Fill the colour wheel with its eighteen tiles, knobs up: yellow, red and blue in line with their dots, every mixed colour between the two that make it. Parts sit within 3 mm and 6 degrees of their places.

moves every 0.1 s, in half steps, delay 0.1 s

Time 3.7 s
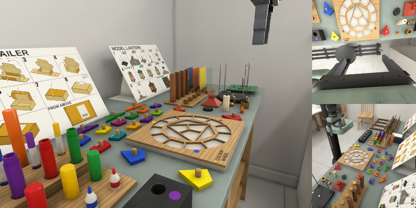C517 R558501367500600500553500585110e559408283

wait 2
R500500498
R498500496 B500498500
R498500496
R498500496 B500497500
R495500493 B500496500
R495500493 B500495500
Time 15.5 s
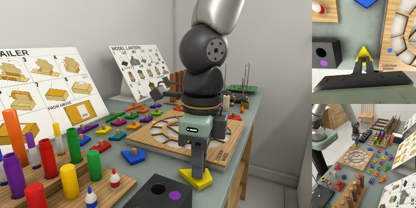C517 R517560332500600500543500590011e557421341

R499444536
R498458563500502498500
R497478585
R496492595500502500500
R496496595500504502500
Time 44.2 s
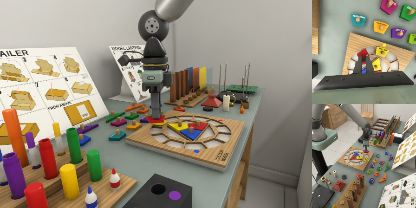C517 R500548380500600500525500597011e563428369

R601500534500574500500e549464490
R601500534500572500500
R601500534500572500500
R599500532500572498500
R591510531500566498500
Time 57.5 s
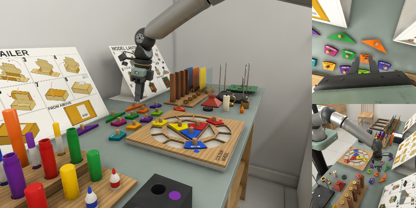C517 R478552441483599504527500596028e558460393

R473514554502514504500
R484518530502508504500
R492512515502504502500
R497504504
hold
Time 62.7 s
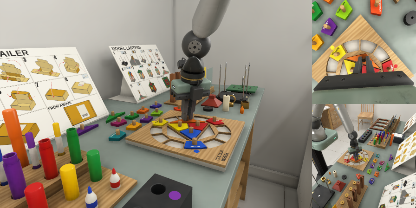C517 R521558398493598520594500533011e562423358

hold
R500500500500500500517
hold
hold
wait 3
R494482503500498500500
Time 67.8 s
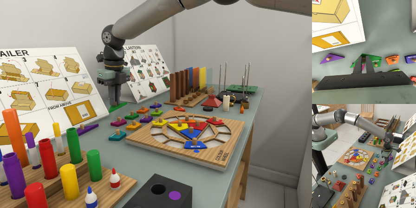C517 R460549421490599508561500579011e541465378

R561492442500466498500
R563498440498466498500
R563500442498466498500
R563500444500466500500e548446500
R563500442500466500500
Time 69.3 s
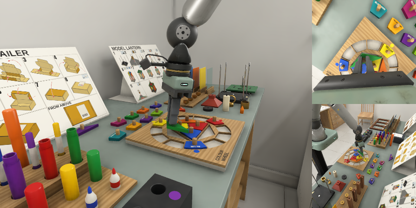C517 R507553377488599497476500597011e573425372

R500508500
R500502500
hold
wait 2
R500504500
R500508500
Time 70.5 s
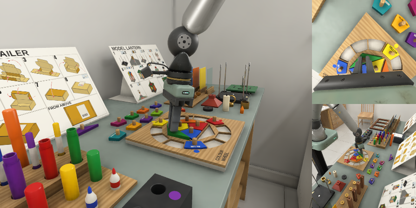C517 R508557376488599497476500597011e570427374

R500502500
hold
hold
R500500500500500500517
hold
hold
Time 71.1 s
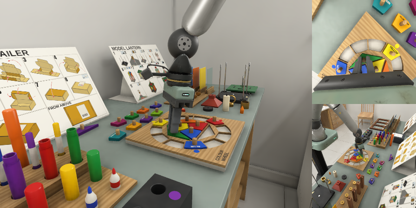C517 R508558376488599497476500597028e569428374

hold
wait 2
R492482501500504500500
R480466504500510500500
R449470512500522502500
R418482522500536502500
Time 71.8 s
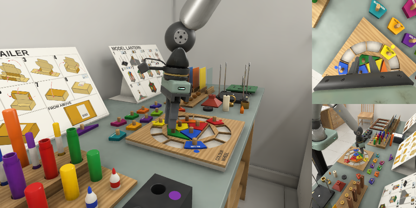C517 R504553377487599498482500598028e570426373

R403492526498544502500e449532494
R399498527501548504500e442540491
R397500529501548504500
R395500527500548502500
R397500529502548502500
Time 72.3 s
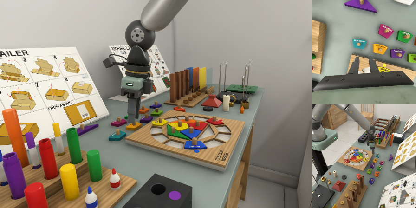C517 R477552385485599503525501597028e556435370

R397500527502548504500
R397500527502548504500
R399502529502548504500
R403504526502544504500
R416508523502538502500
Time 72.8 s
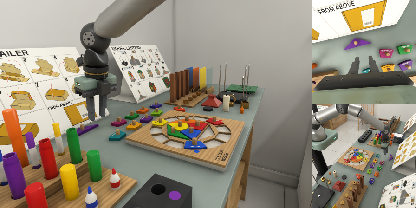C517 R448552392487598511566500575028e537455363

R441514515502528502500
R465518510502516502500
R483512506502506502500
R494508503
hold
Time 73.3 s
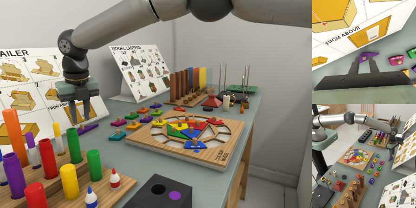C517 R436555395489598515579500562028e527477359

hold
hold
R500510502
R500522502
R500526500
R500522500
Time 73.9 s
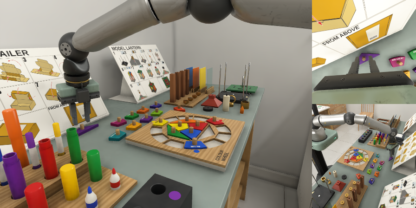C517 R436558396488598515579500562028e526478359

R500514500
R500506500
hold
R500500500500502500472
hold
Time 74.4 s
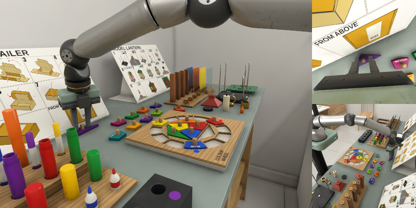C517 R436561395488598515579500562028e526480359

hold
hold
hold
hold
R500482500
R502462500500496500500
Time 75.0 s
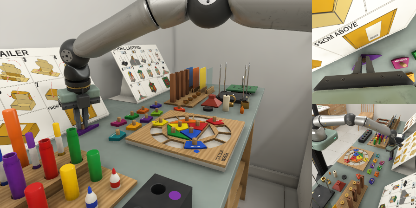C517 R436560395488598515579500561011e526480359

R514446496500486500500
R530446494500474500500
R553458489500450500500
R574476483500430500500e568394540
R588488479500420500500e577410551
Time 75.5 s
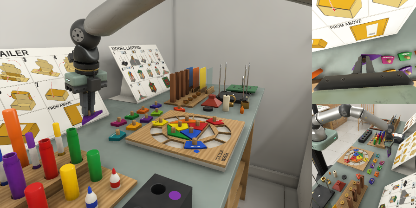C517 R445548394484598511557500582011e533461362

R592496476498414498500
R594500476498410498500
R596500476500410498500
R598500476500412498500
R596502478498412498500
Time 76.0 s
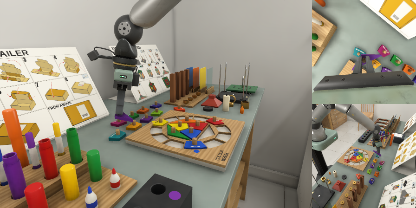C517 R474547387482598495468499595011e559439378

R598502480498412498500
R598502480498412498500
R598502480498412500500e570498546
R598502480500412500500e569500540
R598500482500412498500
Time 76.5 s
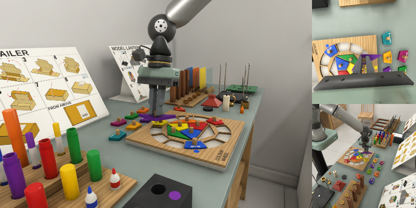C517 R502547381492598483407499538011e580437390

R598500482500412498500
R601502483498412498500
R597506484500414498500
R583514486500426498500
R565522488500442498500
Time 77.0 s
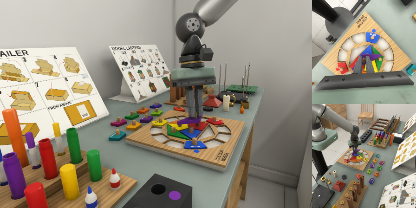C517 R526548376506598483407500464011e593436394

R539528493500464500500
R518528498500484500500
R506518499
R502508500
R500502500500500500500
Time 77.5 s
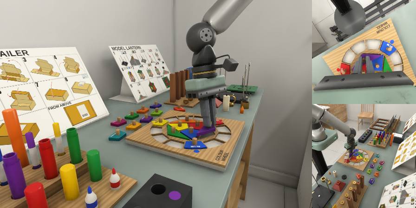C517 R534554375511598484418500443011e595438397

hold
hold
hold
R498504500
R498510500
R498510500
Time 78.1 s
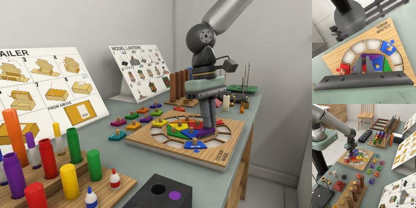C517 R533555375511598484418500443011e594439397

R500508500
R500510500
R500512500
hold
hold
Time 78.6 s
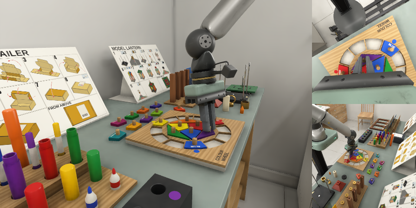C517 R533558375511598484418500443011e593440398

hold
R500500500500500500517
hold
hold
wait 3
R495484507500502500500
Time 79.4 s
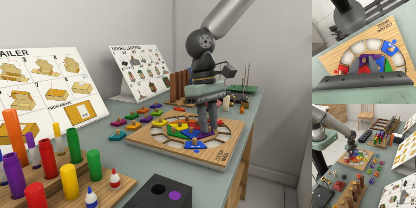C517 R533558375511598484418500443028e593440398

R488468516500508502500e516490498
R472472536502520502500e508496501
R455484556504530501500e492506503
R446494565504534501500e483514506
R446498567506534501500e479518507
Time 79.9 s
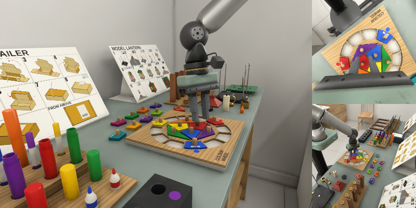C517 R527552383507599485410500456028e594439398

R446500567506534501500
R446500567506534503500
R448500569506536501500
R448502567506536501500
R446502567508534501500
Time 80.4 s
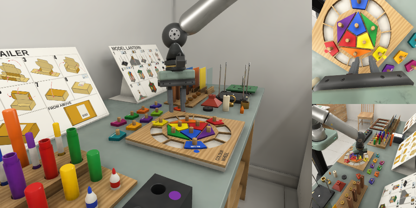C517 R512552402502599488401500488028e587445400

R448500567508534499500
R448500567506536499500
R448500569506536499500
R448500569508534499500
R448502567508534499500
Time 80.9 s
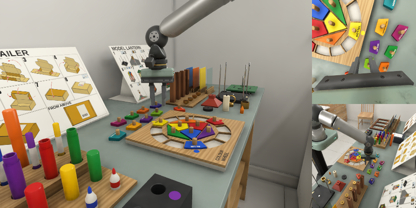C517 R497552421499600494403501523028e575454400

R450504565506534499500
R453508560506532499500
R465514545504524499500
R481518527504514498500
R492514513502506500500
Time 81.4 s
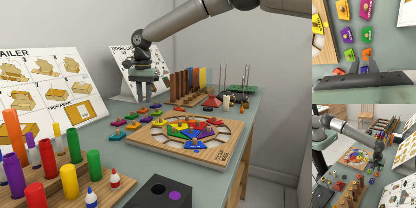C517 R484554437500600499414500550028e561468398

hold
hold
hold
hold
R500512500
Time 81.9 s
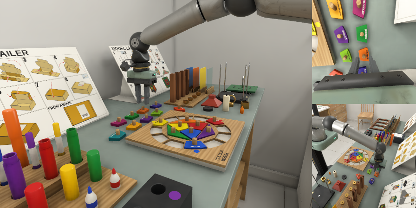C517 R483556439500600500415500553028e559470398

R500522500
R498524500
R498522500e499516504
R500516500e501512506
Re498504502
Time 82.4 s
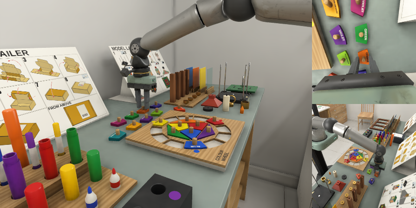C517 R483561439500600500415500553028e558473398

R500500500
hold
R500500500
R500500500500500500472
hold
hold
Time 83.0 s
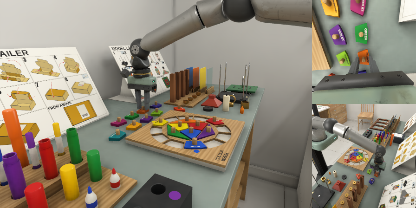C517 R483561439500600500415500553024e558474398

hold
hold
hold
R500480500
R504458498500502500500
R516444486500512500500
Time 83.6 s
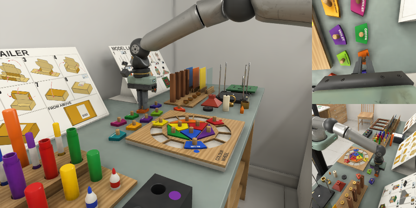C517 R483560439500600500415500553011e559473398

R533444474500526500500
R553460457500544500500e552416495
R571480443500558498500
R581492435498564498500
R582498433498566500500
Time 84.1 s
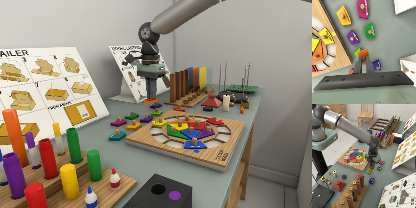C517 R494548430500600501436499577011e570452396

R582502433498564500500
R581502435498564498500
R571510443498558498500
R558522450500548498500
R536528469500530498500
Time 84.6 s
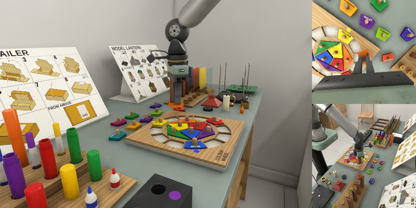C517 R517549412500600500492500600011e580431385

R516528486500514500500
R506522497
R500508500
hold
hold
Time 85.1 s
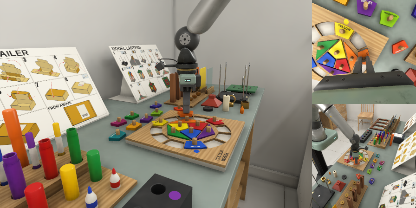C517 R522555408500600500507500600011e579430384

R500504500
R500510500
R500510500
R500508500
R500510500
R500512500e501510510
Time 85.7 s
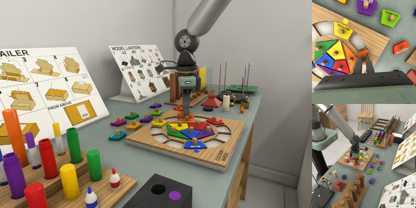C517 R522557408500600500507500600011e578431384

R500508500e503506510
Re500502502
hold
hold
R500500500500500500517
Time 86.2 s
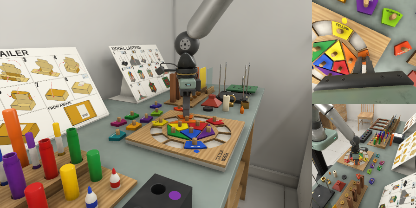C517 R522558408500600500507500600011e578433385

hold
hold
hold
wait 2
R496484501
R486470504
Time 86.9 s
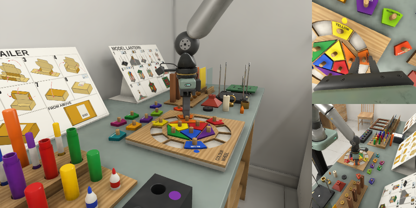C517 R522558408500600500507500600028e578433385

R463470513
R438480522
R423492526500502500500
R415496529
R411500529500502500500
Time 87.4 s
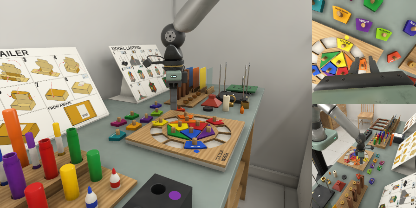C517 R509552412500600500508500600028e573436386

R411500529
R411502529
R413502529500502500500
R423506526
R434508520
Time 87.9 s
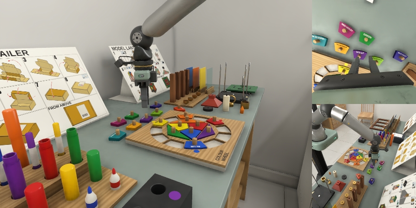C517 R484552420501600499509501600028e558453388

R455512514
R475516509
R489512505
R496506501
hold
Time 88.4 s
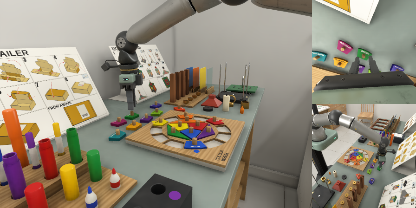C517 R473555424501600500510500600028e549465387

hold
hold
R500510500
R500522500
R500526500
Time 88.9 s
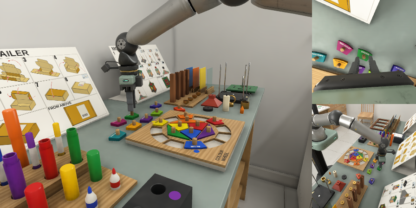C517 R474557424500600500510500600028e549465387

R500522500
R500514500
hold
R500502500
R500502500500502500472
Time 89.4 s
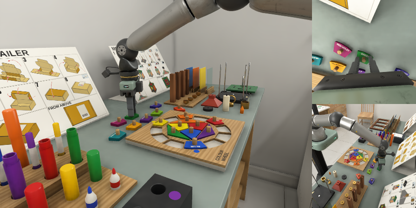C517 R473561424500600500510500600028e548468388

hold
hold
hold
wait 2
R500480500
R502460498500498500500e512478502
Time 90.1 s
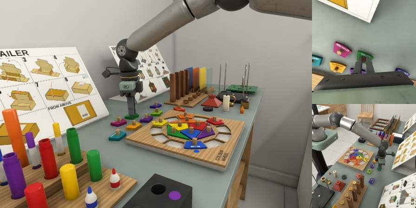C517 R473562424500600500510500599011e548468388

R508446485500490500500
R518444466500478500500
R529458440500464500500
R538478421500452500500
R544492414500448500500
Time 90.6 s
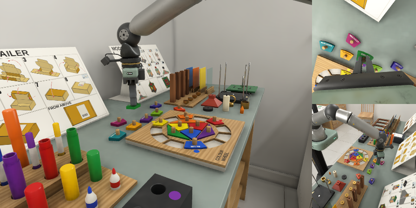C517 R477549416500600500493500600011e555454386

R543496412498446500500
R543500412498446498500
R543500412500448498500
R541500412500448500500e527464487
R542504414500448500500
